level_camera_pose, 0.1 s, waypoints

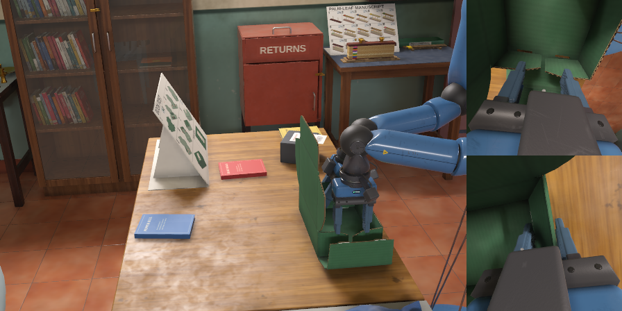R 223 750 1362, -48 88 -4, -7 0 100, 36. L 259 704 1136, 0 100 0, 100 0 4, 59. Base. Camera 788, -2 41 91, 100 4 0
R556687591452588496493500600036 L565676534500600500600500504059 B500500500

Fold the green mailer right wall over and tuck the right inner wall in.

R555688590447585496493500600035 L565678534500600500600500505060
